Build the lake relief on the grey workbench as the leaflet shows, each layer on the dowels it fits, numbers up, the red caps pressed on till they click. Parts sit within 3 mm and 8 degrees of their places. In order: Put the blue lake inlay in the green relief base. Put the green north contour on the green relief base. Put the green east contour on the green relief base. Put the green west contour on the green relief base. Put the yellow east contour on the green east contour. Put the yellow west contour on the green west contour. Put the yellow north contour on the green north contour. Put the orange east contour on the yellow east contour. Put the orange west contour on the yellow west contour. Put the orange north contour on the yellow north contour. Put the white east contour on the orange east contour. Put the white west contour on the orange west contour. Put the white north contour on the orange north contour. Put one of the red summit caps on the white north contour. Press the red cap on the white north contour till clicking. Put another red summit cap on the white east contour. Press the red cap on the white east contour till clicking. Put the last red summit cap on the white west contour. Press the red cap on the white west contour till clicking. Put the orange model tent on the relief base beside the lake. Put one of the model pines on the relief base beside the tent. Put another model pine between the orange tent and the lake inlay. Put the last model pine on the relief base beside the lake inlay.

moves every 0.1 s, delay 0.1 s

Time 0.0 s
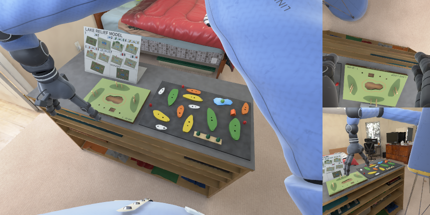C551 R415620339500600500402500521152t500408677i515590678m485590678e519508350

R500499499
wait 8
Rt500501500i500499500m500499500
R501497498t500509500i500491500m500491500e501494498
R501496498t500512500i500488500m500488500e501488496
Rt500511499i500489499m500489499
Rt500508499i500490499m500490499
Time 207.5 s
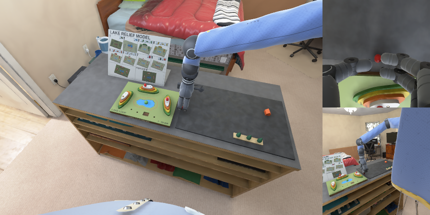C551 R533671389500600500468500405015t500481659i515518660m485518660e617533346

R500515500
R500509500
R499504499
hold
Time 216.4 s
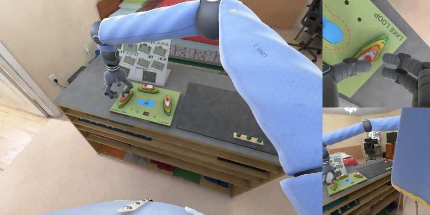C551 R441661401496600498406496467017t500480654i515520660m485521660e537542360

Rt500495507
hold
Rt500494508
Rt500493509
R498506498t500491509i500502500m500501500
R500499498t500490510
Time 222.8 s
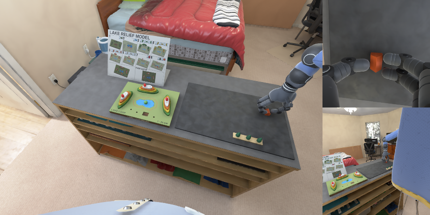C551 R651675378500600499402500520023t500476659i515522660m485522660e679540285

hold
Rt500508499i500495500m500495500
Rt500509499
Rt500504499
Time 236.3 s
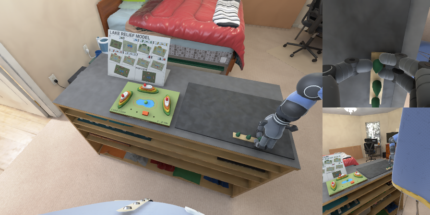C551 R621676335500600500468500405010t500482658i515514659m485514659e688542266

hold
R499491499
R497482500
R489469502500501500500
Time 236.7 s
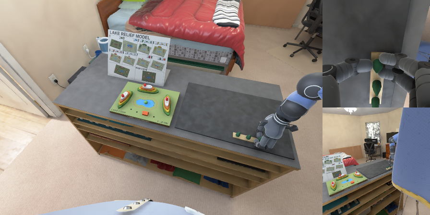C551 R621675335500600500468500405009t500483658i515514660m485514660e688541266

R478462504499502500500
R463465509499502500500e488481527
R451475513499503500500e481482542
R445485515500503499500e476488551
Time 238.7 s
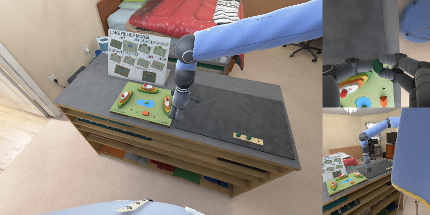C551 R519658364500600499451499413009t500483658i515514660m485514660e616531346

R445508513
R451517512500502501500e456517516
R458523510501503501500
R474524506
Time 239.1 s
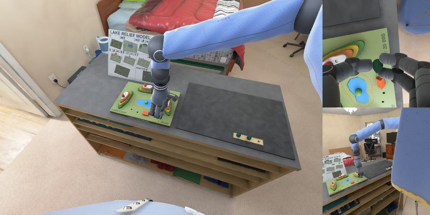C551 R499661369501600499448500414009t500483658i515514660m485514660e595536355

R489519502
R499510500
hold
hold
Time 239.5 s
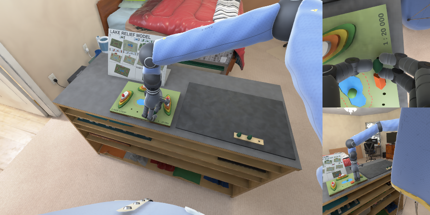C551 R491670372500600500446500416009t500483658i515514660m485514660e588541357

hold
R498501498504500498500
R498503496507500496500
R498503496506500497500
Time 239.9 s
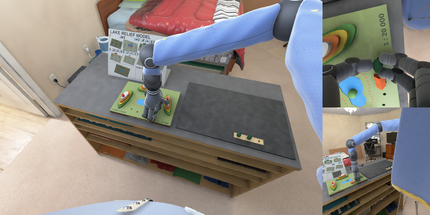C551 R491670372501600502446502416009t500483658i515514660m485514660e587541358

R499502498
R500503500
R500503500
R499503499
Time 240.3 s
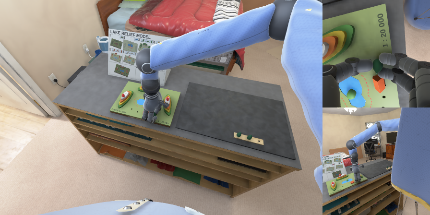C551 R491672371503600507446508416009t500483658i515514660m485514660e585541358

R498502499
R499502499
R499502499
hold
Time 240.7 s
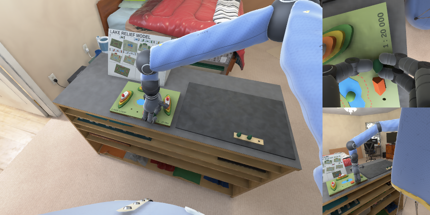C551 R491673371503600507446508416009t500483658i515514660m485514660e585542358

hold
Rt500501500i500498500
Ri500499500m500499500
Rt500499500i500501500m500501500
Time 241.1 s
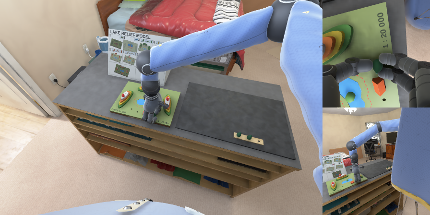C551 R491673371503600507446507416009t500482658i515514659m485514660e585543358

Rt500498500i500502500m500502500
Rt500497500i500504500m500504500
Rt500496500i500505500m500505500
R499500499t500496500i500508501m500508501
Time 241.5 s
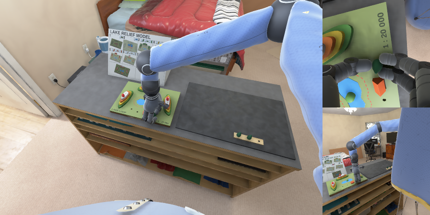C551 R491673371503600507446507416012t500480658i515515659m485515659e585543358

Rt500498500i500508502m500508501
Ri500507502m500507502
Ri500506502m500506502
Ri500505502
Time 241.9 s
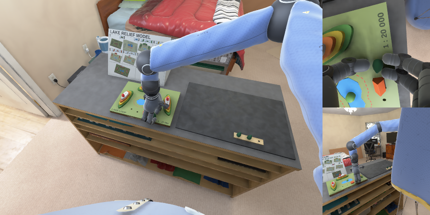C551 R491673371503600507446507416022t500477658i515521659m485522659e585543358

hold
Ri500504503
Rm500502502
Ri500503503
R499499499i500501502m500499501
R500491499t500502499i500500501m500499500
R503481498t500504499i500497499m500497499
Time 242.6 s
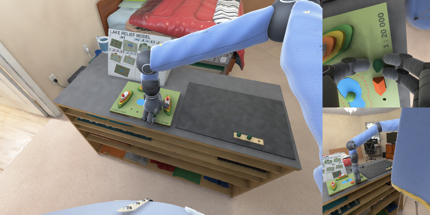C551 R491673371503600507446507416024t500477658i515523660m485523660e585542358

R514470495t500506498i500495498m500496498
R528466491t500499501i500499500m500499500e530474490
R541472488499501500500e541478486
R548482486e548487483
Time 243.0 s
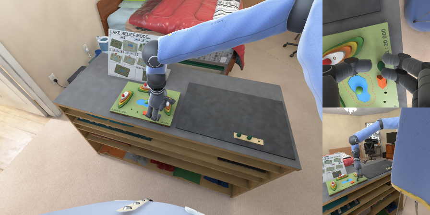C551 R499662369503600508446508416018t500480658i515520660m485521659e593535356

R551491486498500500500e553493480
R552494486
R551497486
R551498485499500500500
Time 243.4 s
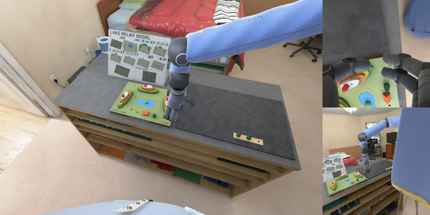C551 R521658363502600506446506416021t500478659i515521660m485521660e613530347

R551499485498500500500e550500471
R552499485e550498468
R552499485499501500500e549500465
R552499485499501500500e549501462
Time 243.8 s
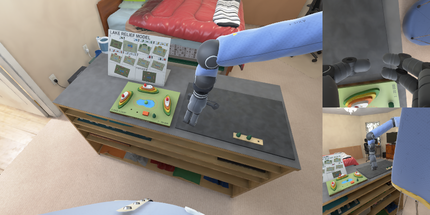C551 R543658357502600504446505416021t500478659i515521660m485521660e635530335

R552499486e547501460
R551498486499500500500e544501458
R551498485498500500500e544502455
R552499485e542503453
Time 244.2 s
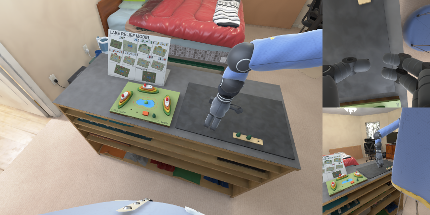C551 R565658351501600503445503416021t500478659i515521660m485521660e654530318

R552499485e540504451
R552499485e536505450
R551500485499501500500e535506448
R551502486e530508449
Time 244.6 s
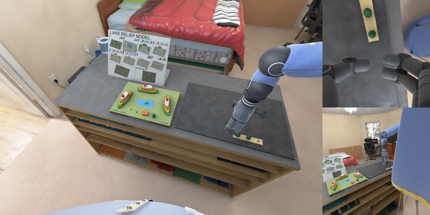C551 R587658344500600502445502416021t500478659i515521660m485521660e671530298

R549505487e527509451
R543508488499500500500e522511457
R528510491
R513512495
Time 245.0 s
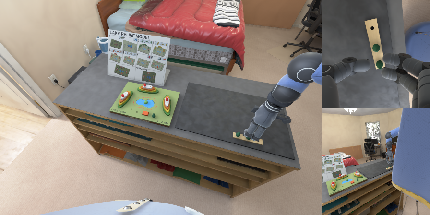C551 R607661339499600500445500417021t500478659i515521660m485521660e682534277

R503507499
hold
R498499499500500499500
hold
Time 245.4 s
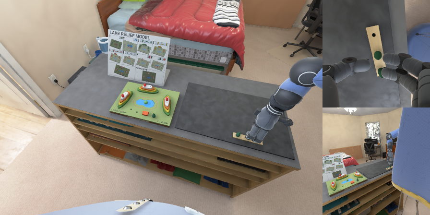C551 R609664339500600500445500417021t500478659i515521660m485521660e684536275

R499500499
R499506499
R498514499
R498521499
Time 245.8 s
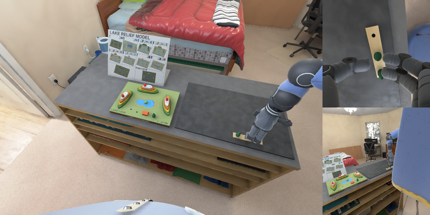C551 R609666339500600500445500417021t500478659i515521660m485521660e684536276

R499524500
R499520500
R499512499
R499504499e500501500
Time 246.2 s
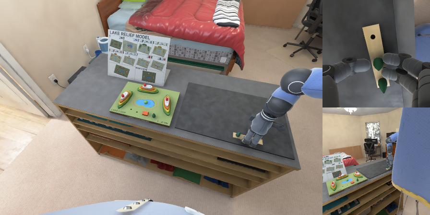C551 R609675339500600500445500417021t500478659i515521660m485521660e683542278

R499500499
hold
hold
Rt500504500i500496500m500496500
Rt500505500i500495500m500495500
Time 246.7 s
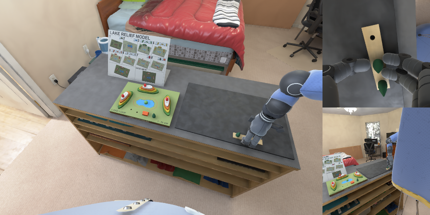C551 R609677339500600500445500417021t500478659i515521660m485521660e683542279

Rt500499500
Rt500499499i500495500m500495500
Rt500501499i500500499m500501500
Rt500504498i500499499m500499499
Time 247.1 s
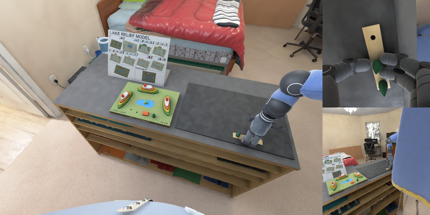C551 R609677339500600500445500417015t500479659i515516660m485516660e683542278

Rt500503499i500501500m500501500
Rt500503499i500499500m500499500
Rt500503499
hold
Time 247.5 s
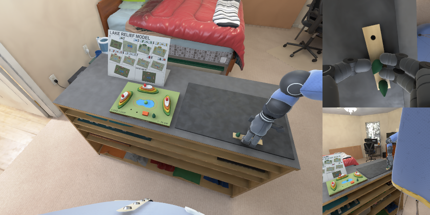C551 R609677339500600500445500417014t500479659i515515659m485516659e683542278

Rt500504499i500499500m500499500
hold
Rt500504498m500499499
R498498498
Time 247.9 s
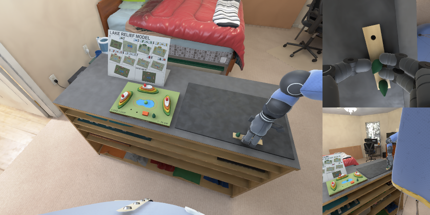C551 R609677339500600500445500417013t500480659i515515659m485515660e683542278

R498492498t500504498
R497484499m500499500
R490471502i500498499
R481463504t500501500
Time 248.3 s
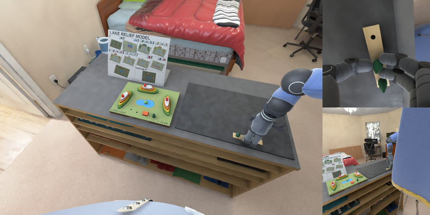C551 R609674339500600500445500417010t500482658i515515660m485515659e683541277

R468465508e486481523
R457474511m500498500e478483537
R450484514t500502499i500497499e473488545
R447491515499499500500e470493548
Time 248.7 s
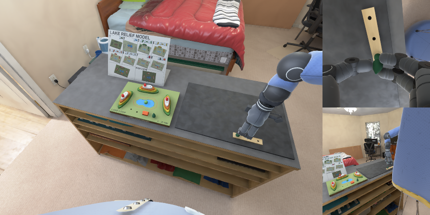C551 R597660342500600501445501417010t500482658i515514659m485515659e678532287

R446495514t500502500i500498500e469497547
R447497513e468500544
R447498513i500498499e465501543
R446499514e463501542
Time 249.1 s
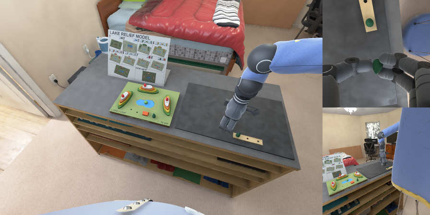C551 R575658348501600500445500416009t500482658i515514660m485514660e664530308

R446499515e461501540
R446499514e459503538
R447499514e460503535
R447499514e458504533
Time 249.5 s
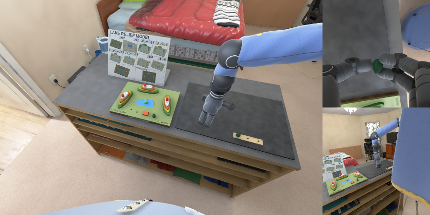C551 R553658355501600499445500416009t500482659i515514660m485514660e646529326

R447499514e457505531
R446499513e456506529
R446498513e457503526
R447499514
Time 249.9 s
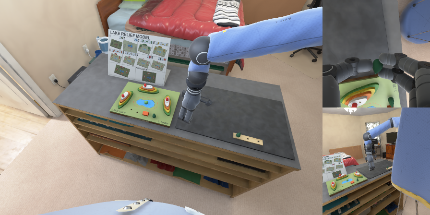C551 R531658361501600499445500416009t500482659i515514660m485514660e626531341

R447499514
R447499514
R447499514e454503518
R447499514
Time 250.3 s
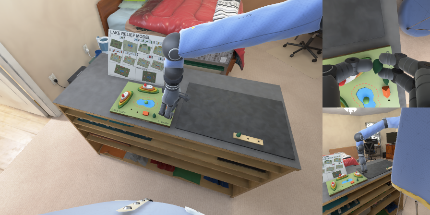C551 R509658368501600499445500416009t500482659i515514660m485514660e606532351

R446499513e448492514
R446501513e443488512
R447504514e445496510
R449509514i500497498e451507508
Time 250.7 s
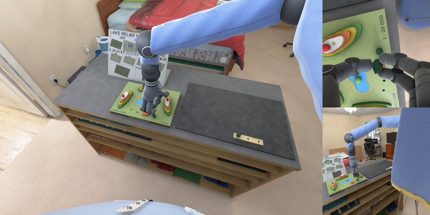C551 R487659374501600499445500416009t500482659i515514660m485514660e583529357

R455517512501499501500t500503499i500496498m500498499
R463524509
R478524505
R492518502
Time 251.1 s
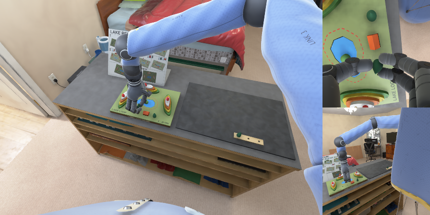C551 R469665380501600499446500416008t500482659i515513659m485514660e564534360

R499509500
Rt500502499i500498499
hold
hold
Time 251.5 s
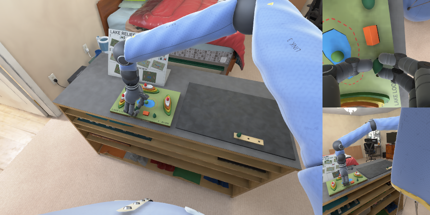C552 R466671380500600500446500416008t500482659i515513659m485514660e561538361

hold
hold
R500499499
R501499499
hold
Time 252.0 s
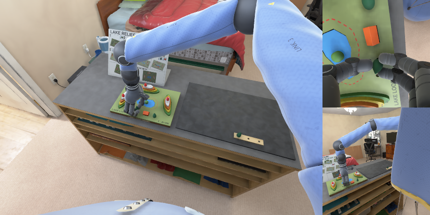C551 R467671380500600500446500416009t500482659i515513659m485514660e562538361

hold
hold
R498501498507500497500
R498502497513500495500
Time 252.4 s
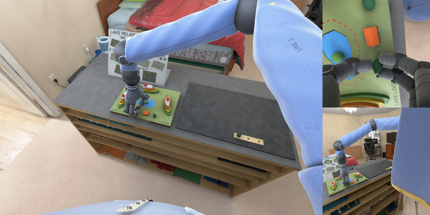C551 R467671381500600501446501416009t500482659i515513659m485514660e562538361

R497501496510500496500
R499502498504500498500
R500503499501500499500
R501503499
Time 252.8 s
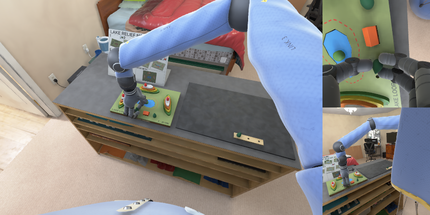C551 R467672380505599512447513417009t500482659i515513659m485514660e557536361

R500502499
R499502499
R499502499
R499502499
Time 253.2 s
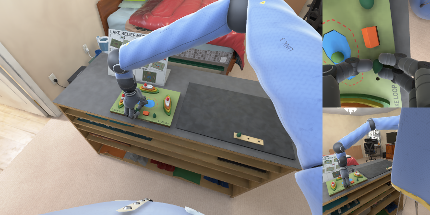C551 R467673380505599512447513417009t500482659i515513659m485514660e556537361

hold
hold
Rm500499500
Rt500501500i500499500
R500501499t500499500i500501500m500501500
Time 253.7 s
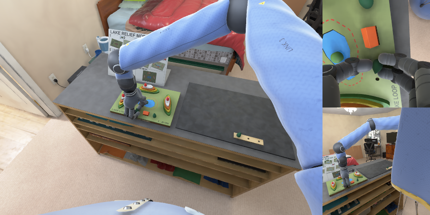C551 R467673380505599512447513417008t500482659i515513659m485513659e556537361

Rt500498500i500502500m500502500
Rt500496500i500504500m500504500
Rt500496500i500505501m500506501
Rt500496500i500508502m500508502
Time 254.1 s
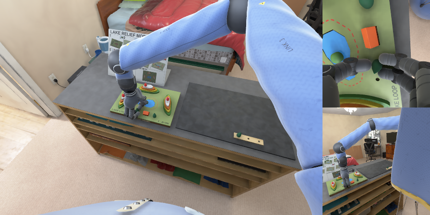C551 R467674380505599512446513417012t500480659i515514658m485514658e556538361

Rt500498500i500509503m500509502
Ri500509503m500509502
Ri500509503m500508502
Rt500501500m500506503
